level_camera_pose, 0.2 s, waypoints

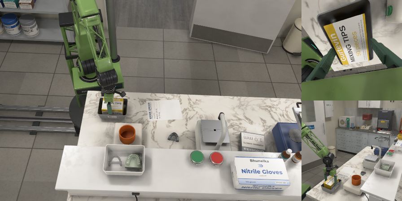R -171 1343 962, 1 100 0, -1 0 -100, 104. Base. Camera 1418, 4 80 60, 100 -5 0
R457836491501600500499500400104 B500500500

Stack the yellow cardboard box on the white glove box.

R457837491
